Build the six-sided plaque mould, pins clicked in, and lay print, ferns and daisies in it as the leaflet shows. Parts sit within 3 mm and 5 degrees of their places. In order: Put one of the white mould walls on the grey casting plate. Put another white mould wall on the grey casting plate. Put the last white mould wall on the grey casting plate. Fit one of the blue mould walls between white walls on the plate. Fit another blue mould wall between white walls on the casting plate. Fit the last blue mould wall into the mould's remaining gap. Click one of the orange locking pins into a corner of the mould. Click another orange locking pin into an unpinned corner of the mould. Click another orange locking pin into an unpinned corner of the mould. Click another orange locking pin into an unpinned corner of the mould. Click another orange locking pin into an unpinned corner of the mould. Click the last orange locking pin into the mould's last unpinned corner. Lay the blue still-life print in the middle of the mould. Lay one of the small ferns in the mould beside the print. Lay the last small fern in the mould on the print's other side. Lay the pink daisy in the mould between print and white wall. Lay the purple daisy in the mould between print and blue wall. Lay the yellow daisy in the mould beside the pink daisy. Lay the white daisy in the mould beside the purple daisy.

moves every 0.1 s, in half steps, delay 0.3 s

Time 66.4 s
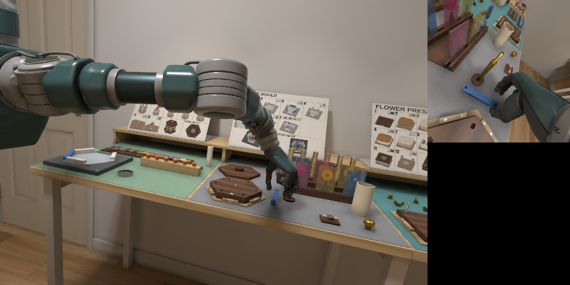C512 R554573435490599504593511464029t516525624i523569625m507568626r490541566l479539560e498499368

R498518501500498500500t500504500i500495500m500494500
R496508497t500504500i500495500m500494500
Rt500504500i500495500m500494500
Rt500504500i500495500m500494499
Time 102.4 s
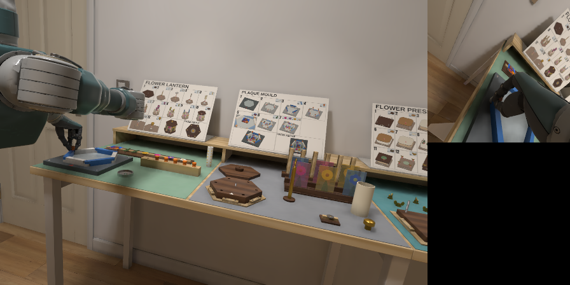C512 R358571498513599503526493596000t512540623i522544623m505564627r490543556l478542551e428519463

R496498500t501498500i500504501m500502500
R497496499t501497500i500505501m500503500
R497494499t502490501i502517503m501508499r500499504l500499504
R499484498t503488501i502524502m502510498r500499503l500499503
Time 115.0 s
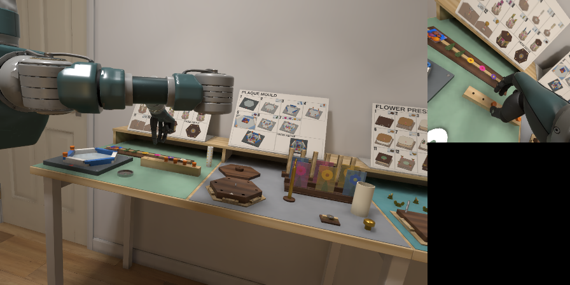C512 R454557493500600500527500596033t515523624i524571626m507571625r490540566l479539560e496503402

R498554501
R498528501
R497510499
hold
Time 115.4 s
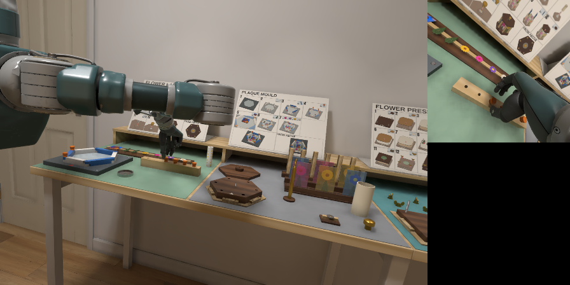C512 R457570493500600500527500596033t515523624i524571626m507571625r490540566l479539560e497509401

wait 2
Rt500505500i499494500m500495500
hold
Rt500505500i500494500m500495500
Rt500505500i500494500m500495500
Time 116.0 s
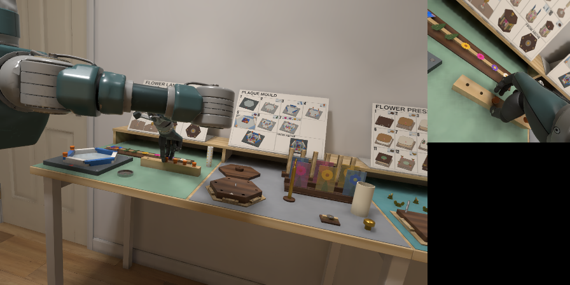C512 R457571493500600500527500596033t515523624i524571626m507571625r490540566l479539560e497510401

Rt500504500i500494500m500495500
Rt500504500i500494500m500495500
Rt500504500i500494500m500495500
Rt500505500i500494500m500495500
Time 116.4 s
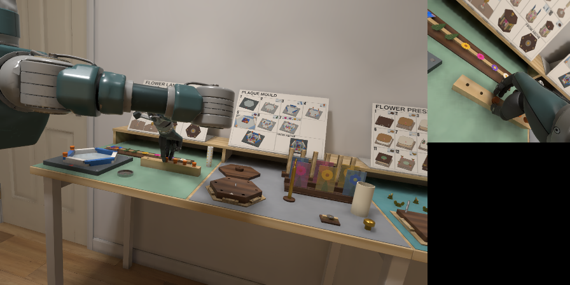C512 R457571493500600500527500596017t515530624i524561626m507563625r490540566l479539560e497510401

Rt499500500i500499499m500495500
R496500497t500502500i499497499m500499500
Rt501513496i498493497m499495497r500500498l500500499
Rt503524491i498488496m499492495r500500497l500500497
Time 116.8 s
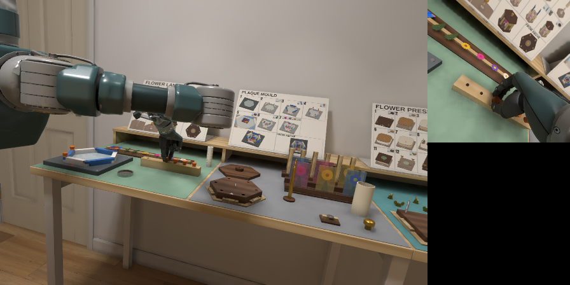C512 R457571493500600501527500596011t515532625i524557626m507558626r490540566l479539560e497510401

Rl501500497
Rt502521492i498488496m499491496r500500497
R497494499r500500497l501501497
R497486499i496488495m499489495
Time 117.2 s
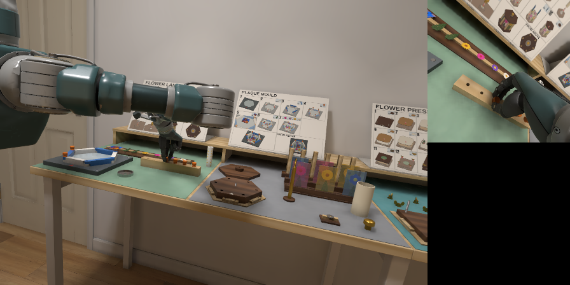C512 R456571493500600500527500596008t515534624i525556626m506558625r490540564l479539557e497510401

R497468499t503521492r500500497e500480500
R497448499i497488495r500500497l500500498
R487434502t504522491l500500498
R469434508498500501500t504523491m500489494r500501497l500500498
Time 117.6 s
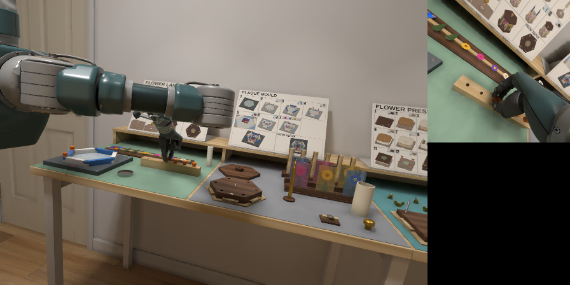C512 R456568493500600500527500596007t514535624i524556626m505558625r490540561l479540554e497508401

R437446517i496487495m500488494l500501498
R407468527t504523491
R382486532t504524490r499501499
R374496534t505526490i497485494m500487494l500501499
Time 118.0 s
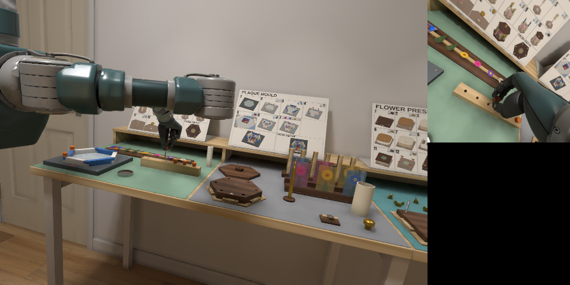C512 R450556495499600500527500596007t514535624i525555626m505558625r491541557l479540552e495502406

R372500535t505527488i497484493m500486493r499501499
R372500535r500502499l500501500e429494603
R372500535e419490599
R372500533e413494591
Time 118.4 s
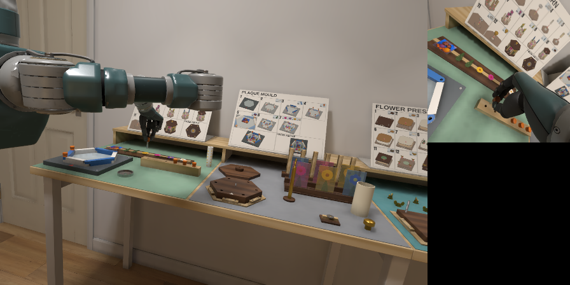C512 R429554501500600499527501596007t514535624i524555626m506558625r490542556l478541551e485501427

R372500533e402502587
R374500534
R386508530500500500500
R405526523
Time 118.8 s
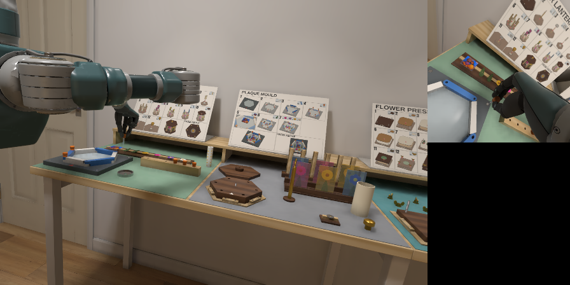C512 R399554509500600499527501596007t514535624i524555626m507558625r490543556l478542551e466500447

R436532515
R468534507
R489526501
R497512499
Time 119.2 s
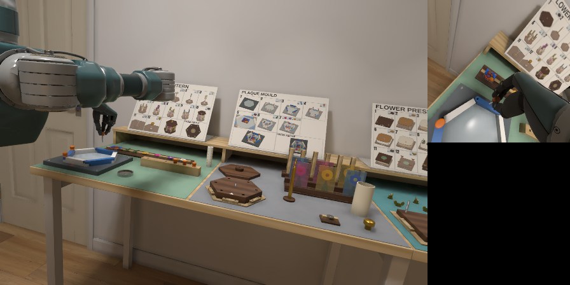C512 R380557515500600499527501596007t514535624i524555626m507558625r490543556l478542551e449502458

hold
hold
hold
hold
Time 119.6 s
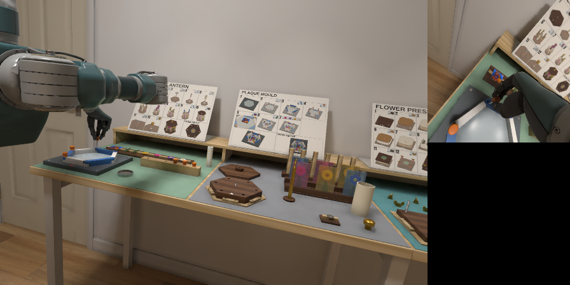C512 R378562515500600499527501596007t514535624i524555626m507558625r490543556l478542551e448504458

hold
R499500498
Rt506527489
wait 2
R497500499504500498500
R494500501510500497500
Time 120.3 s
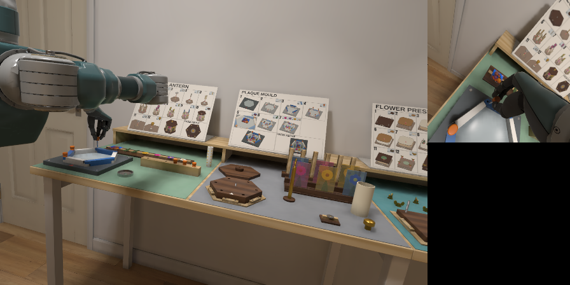C512 R378562515500600499527501596007t515535624i524555626m507558625r490543556l478542551e448504458

R494504501511500499500
R496508500
R497510499
R496512497
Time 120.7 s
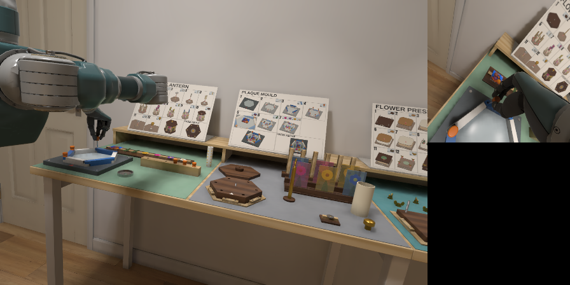C512 R377562516501600504527496596007t515535624i524555626m507557625r490543556l478542551e447504458

R496512497
R496512497
R496510497
R497510499
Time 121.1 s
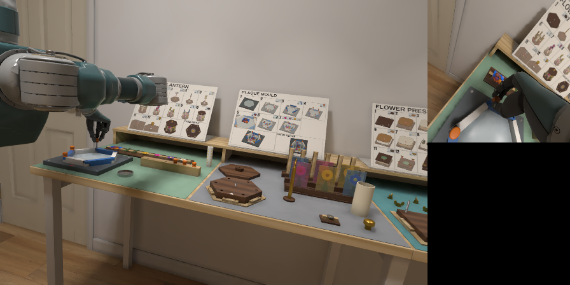C512 R377565516500600505527495596007t515535624i524555626m507557625r490543556l478542551e447506459

R499512498
R499516498
R499516498
R499514498
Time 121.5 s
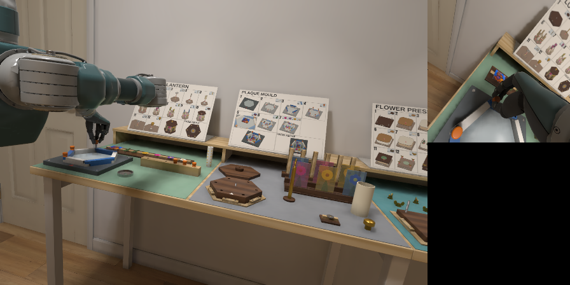C512 R377567515500600505527495596007t515535624i524555626m507557625r490543556l478542551e447507459

R499516498
R499516498
R499518498
R499520498
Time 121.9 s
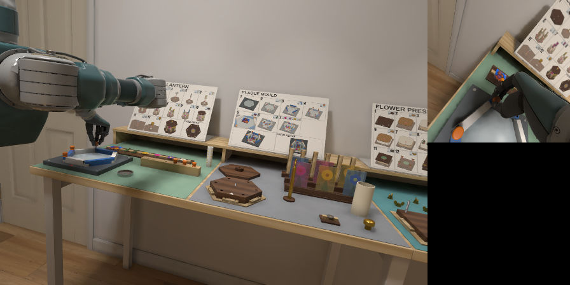C512 R377568516500600505527495596007t515535624i524555626m507557625r490543556l478542551e447508459

R499522498
R499518498
R499516498
R499514498
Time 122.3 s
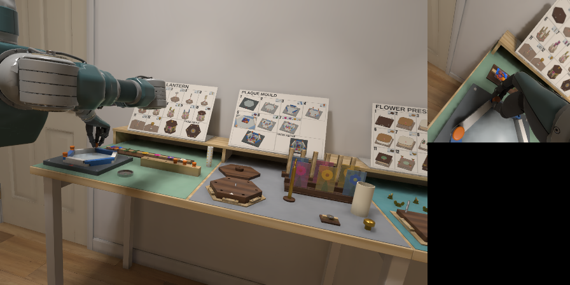C512 R377570516500600505527495596007t515534624i524555626m507557625r490543556l478542551e446509459

hold
hold
R499512498t503514495i498492497m499493497
R499510498t500501500i500499500m500499500
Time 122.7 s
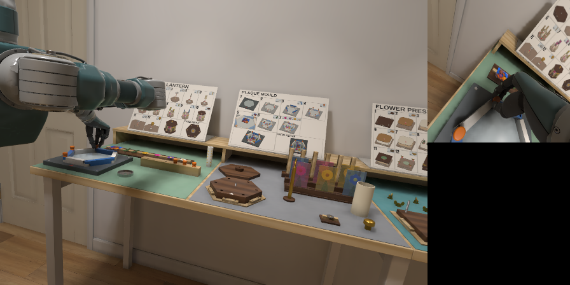C512 R377571516500600505527495596009t515533624i525556626m506558625r490543556l478542551e446509459

R499508498t500499500i500501500m500501500
R499504498t500499500i500502500m500502500
R499496498t500498500i500502500m500502500
R499478498t500497500i500503500m500503500
R501448497t500492500i500511500m500509500r500498504l501498502
R505424493t500488500i499514499m500510500r500499503l500499502
R530422488t500493500i499510499r500498507l501498506e531462485
R556438482t500498500i499504500r500500504l500500504e553470472
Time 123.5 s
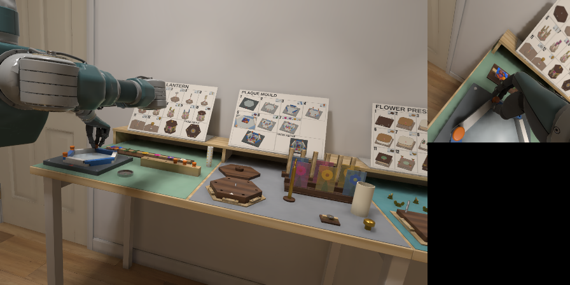C512 R377566516500600505527496596017t515529624i525561626m506562625r490543557l478542551e447506459

R587464474497500499500r500500504l500499502e579482456
R607484469r500500502l500500502e592494442
R619496465r500500502
R620500464498500501500
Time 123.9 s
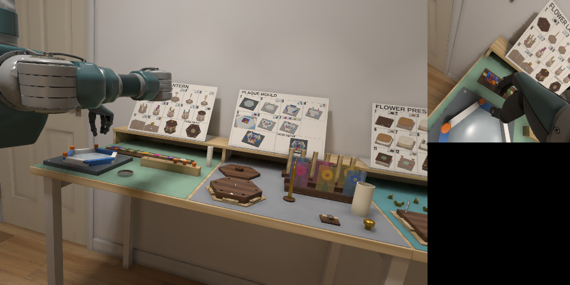C512 R385554513500600505527495596033t515522624i524571625m506570625r490541562l479540556e458499453

R620500463r500499502l500500502
R619498465497500499500
R619498465
R619500465497500499500l501499501
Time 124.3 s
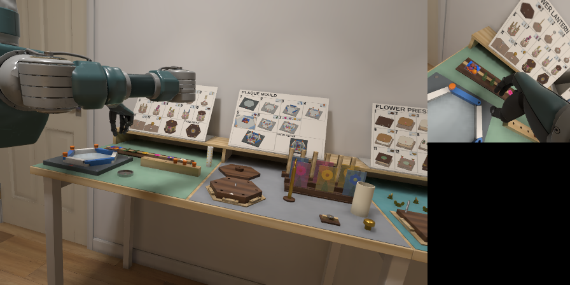C512 R410553506500600504527497596032t515523624i524570626m506570625r490541564l478540558e478499436

R619500465497500499500
R619500465
R616502464497500499500
R609508468
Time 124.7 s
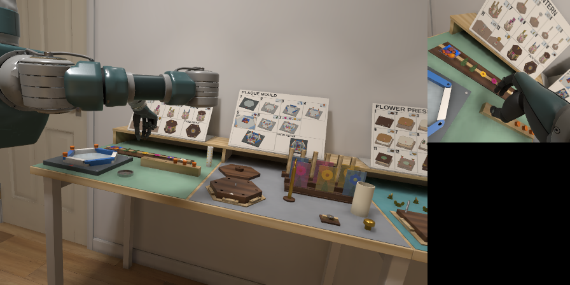C512 R439553498500600502527498596032t515523624i524570626m506570625r490540566l479539560e492500415

R587530474
R562554481498500501500
R533570491
R512572497
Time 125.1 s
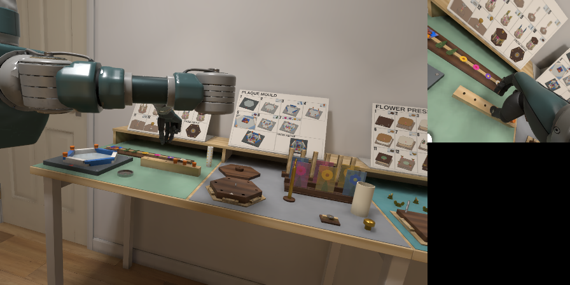C512 R462556491500600501527499596032t515523624i524570626m506570625r490540566l479539560e498503396

R497554499
R496528500e498508505
R497510499e499500503
Re500496500
